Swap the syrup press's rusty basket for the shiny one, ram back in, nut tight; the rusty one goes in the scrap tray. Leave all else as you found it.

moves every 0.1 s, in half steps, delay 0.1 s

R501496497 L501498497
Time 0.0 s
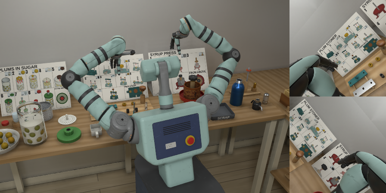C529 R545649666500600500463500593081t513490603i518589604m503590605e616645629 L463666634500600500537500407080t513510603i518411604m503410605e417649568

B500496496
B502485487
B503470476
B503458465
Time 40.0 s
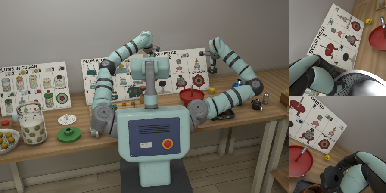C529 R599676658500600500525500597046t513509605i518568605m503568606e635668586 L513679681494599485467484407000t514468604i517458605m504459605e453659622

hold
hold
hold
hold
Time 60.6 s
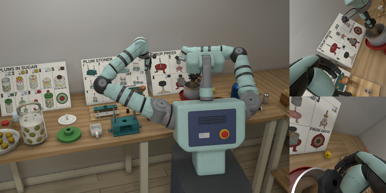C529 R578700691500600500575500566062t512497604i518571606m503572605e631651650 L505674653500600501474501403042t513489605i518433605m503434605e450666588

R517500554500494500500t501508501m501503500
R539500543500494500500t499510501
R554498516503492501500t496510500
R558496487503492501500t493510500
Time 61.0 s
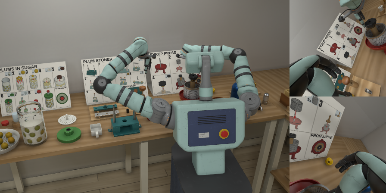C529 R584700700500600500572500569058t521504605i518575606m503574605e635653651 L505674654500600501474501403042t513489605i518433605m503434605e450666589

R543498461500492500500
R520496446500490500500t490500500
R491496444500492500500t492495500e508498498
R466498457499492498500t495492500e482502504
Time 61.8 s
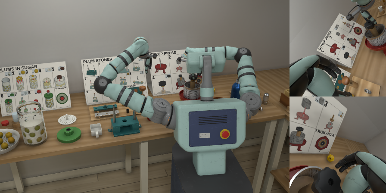C529 R578700691500600500564500577065t501496602i518575606m503574605e634652650 L505674653500600501474501403042t513489605i518433605m503434605e450665588

R504498558501494502500t513506502
R534498552501494502500t509510501
R554498525501492502500t503510501
R558496496503492501500t498509500
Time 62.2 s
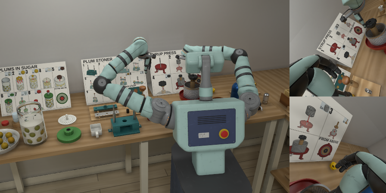C529 R582701701500600500560500580060t522502604i518575606m503574605e637654651 L505674654500600501474501403042t513489605i518433605m503434605e450665589

R547496468502492499500t496506500
R529498450499492498500t494501500
R500498445499492498500t492494500e517502498
R473500449500492500500t491488500e491504504
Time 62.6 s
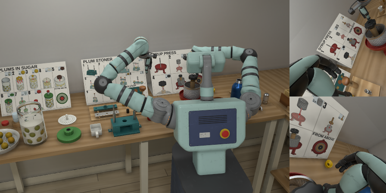C529 R589700693500600500556500583043t514519604i518575606m503574605e646653649 L506674654500600501474501403042t513489605i518433605m503434605e450665588

R449500469500492500500t496483500
R437498495499492498500t501483500
R443498525501494497500t507488501
R463498547500494500500t510496501
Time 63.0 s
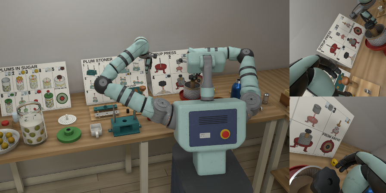C529 R578701691501600500551499586066t503496603i518575606m503574605e638653651 L505674653500600501474501403042t513489605i518433605m503434605e450665588

R494498556501494502500t512503502
R525500552501494502500t508507501
R549498532501494502500t503509501
R558496505503492501500t498510501
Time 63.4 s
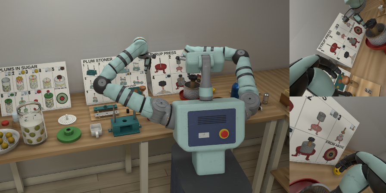C529 R580701702500600500548500588064t523498604i518575606m503574605e639655652 L505674654500600501474501403042t513489605i518433605m503434605e450665588

R553498477502492499500t495508501
R537498453500490500500t491502500
R510500442500490500500t491495500
R480500445501492497500t489489500
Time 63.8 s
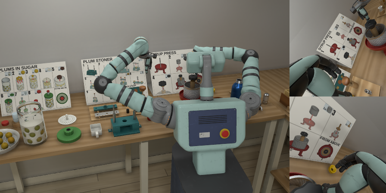C529 R588701695499600500543500590045t515517604i518575606m503574605e649654649 L506674654500600501474501403042t513489605i518433605m503434605e450665588

R453500463501492497500t493484500e467504509
R438500486499492498500t499484499
R442500517500494500500t506489500
R456498541500494500500t509497501
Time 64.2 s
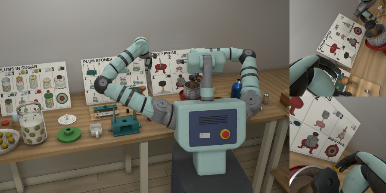C529 R577701691500600500538500593067t502495602i518575606m503574605e641655651 L506674653500600501474501403042t513489605i518433605m503434605e450665588

R486498553500494500500t511504501
R516500557501494502500t508508501
R544500541501492502500t503510501
R557498521503492501500t498509501
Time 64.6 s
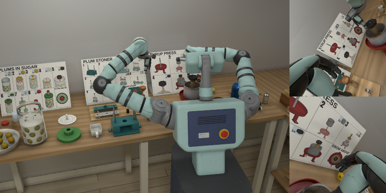C529 R577701702500600500533500594062t522499604i518575606m503574605e641657653 L505674654500600501474501403042t513489605i518433605m503434605e450665588

R540496505t495507500
Rt493502500
Rt492500500
Rt491498500
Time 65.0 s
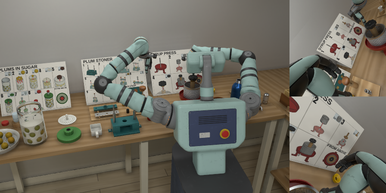C529 R582701703500600501532499595053t517509604i518575606m503574605e645657652 L506674653500600501474501403042t513489605i518433605m503434605e450665588

R506498495t492497500
R524498477500496500500t494496500
R535496458500494500500t497495500
R519496442500494500500t498493499
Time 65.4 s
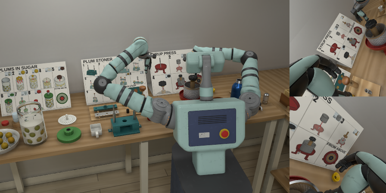C529 R586701699500600501529499596053t509508605i518575606m503574605e651657651 L506674654500600501474501403042t513489605i518433605m503434605e450665588

R490498438500494500500t500493499
R460498455498494501500t503497500
R439498479497492499500t504500501
R436498511499492498500t505501501
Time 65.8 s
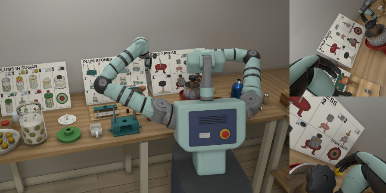C529 R579701689500600500524500597061t507501604i518575606m503574605e647655650 L506674653500600501474501403042t513489605i518433605m503434605e450665588

R447498537500494500500t508504501e445520520
R476498556501494502500t508508501
R507500565501494502500t505509501
R540498550501494502500t501508501
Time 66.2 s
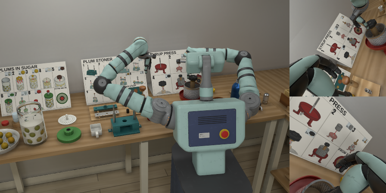C529 R572702700501600499520500598059t516503605i518575606m503574605e640658653 L505674654500600501474501403042t513489605i518433605m503434605e450665588

R561496526503492501500t499505500
R568496494503492501500t496501500
R561496466500494500500t496498500
R536498441500494500500t495494500
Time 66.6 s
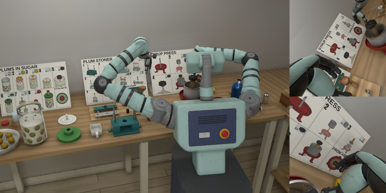C529 R585702700500600500514500599053t515509605i518575606m503574605e653659651 L506674654500600501474501403042t513489605i518433605m503434605e450665588

R504498427500494500500t498502500i500498500m500497500
R461496439499494498500t499503500i500496500m500495500
R434496461499494498500t500503500i500496500m500495500
R450498480t501498500i500496500m500495500
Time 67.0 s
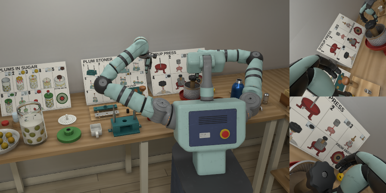C529 R580701688501600501509499600051t508508605i518571606m504570605e651656650 L506674654500600501474501403042t513489605i518433605m503434605e450665588

Ri500496500m500495500
R499496498t503498500i500500499m500498500
Rt501510499i500494499m500497499
Rt501522497i500487498m500494498
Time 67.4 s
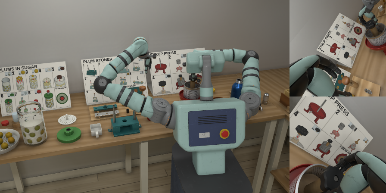C529 R577702687501600500509499600050t513506605i518570605m503568605e649656651 L506674654500600501474501403042t513489605i518433605m503434605e450665588

Rt502531494i499481497m500490497
Rt502528495
R502496499501504502500t502530493i499479496m501486497
R502496499501532502500
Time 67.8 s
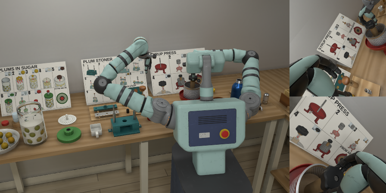C529 R577702687500600501510499599046t512509605i518568605m503567605e649656651 L505674654500600501474501403042t513489605i518433605m503434605e450665588

R502496499500564500500t503531493
R501496497500578500500e429484501
R501496497500580500500
R503496496500580500500
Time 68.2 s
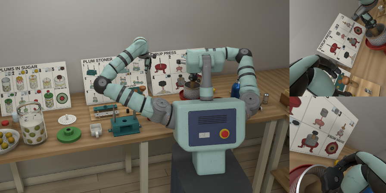C529 R577702688500600500560500580046t507509604i519567605m504568605e636652650 L505674654500600501474501403042t513489605i518433605m503434605e450665588

R504496494500582500500t510531493
R504496494500582500500
R503496492500576500500t515531493
R501494493500548500500t518531493m498485497
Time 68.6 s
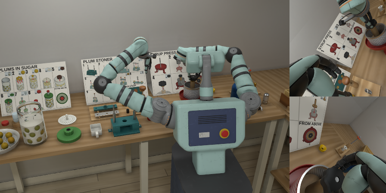C529 R577702688500600500594500534043t501511603i521566605m505568605e622650648 L506674654500600501474501403042t513489605i518433605m503434605e450665588

R500494496500520500500t521530493
Rt523530493i496480496
hold
Rt515524496i497484497m499489497
R501494497t507508500i498495499m500496499
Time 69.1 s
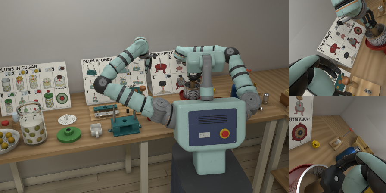C529 R577702687501600501596499528043t502512603i521567605m504568605e620650648 L506674654500600501474501403042t513489605i518433605m503434605e450665588

Rt499499500i499500500m500501500
Rt500498500i500501500
R501494497t500498500i500501500m500501500
Rt501498500i500502500m500501500
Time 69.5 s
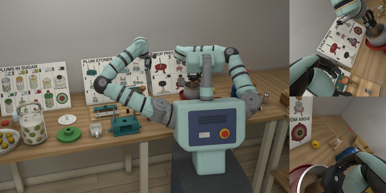C529 R577701688500600500596500526048t501509603i522569605m504571606e620650648 L505674654500600501474501403042t513489605i518433605m503434605e450665588

R503492496t502494500i499505500m500505500
R503476496t507490501i498511500m500511500
R503458496t508491501i497510500m500511499
R505440496500498500500t508495501i497505500m500505500
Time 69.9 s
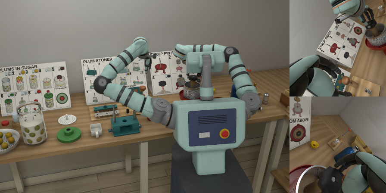C529 R577697687500600500597500526065t506501604i520579605m504580606e619648646 L505674654500600501474501403042t513489605i518433605m503434605e450665588

R508426494500492500500t506498501i498500500m500499500
R522424481500478500500t504500500
R538428468500460500500
R554442456500442500500
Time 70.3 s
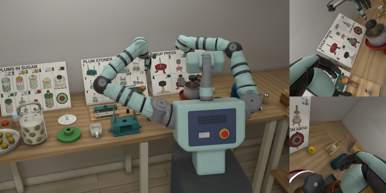C529 R581681684500600500591500542066t512500604i518579605m504579606e626638638 L505674654500600501474501403042t513489605i518433605m503434605e450665588

R565458446500432500500
R564466444500430500500
R560470449500432500500
R545476460499448498500
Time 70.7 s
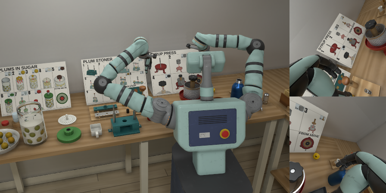C529 R594673673500600502557499582066t512500604i518579605m504579606e653634631 L506674654500600501474501403042t513489605i518433605m503434605e450665588

R531484472497466499500
R515490486497482499500
R506496495
hold
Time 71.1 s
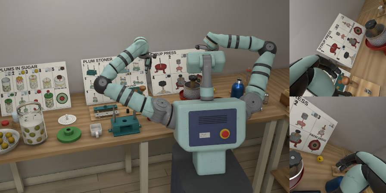C529 R599672669500600501542499591066t512500604i518579605m504579606e661636629 L506674654500600501474501403042t513489605i518433605m503434605e450665588

hold
hold
hold
hold
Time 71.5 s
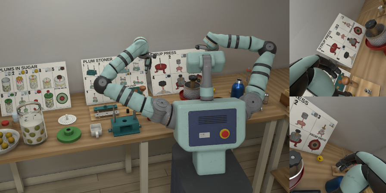C529 R599672669500600500543500591066t512500604i518579605m504579606e661635629 L506674654500600501474501403042t513489605i518433605m503434605e450665588

R501496497
hold
R501498497
hold
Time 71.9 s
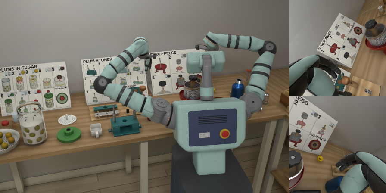C529 R598671669500600500543500590066t512500604i518579605m504579606e661635629 L506674654500600501474501403042t513489605i518433605m503434605e450665588

hold
hold
hold
hold
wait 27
done
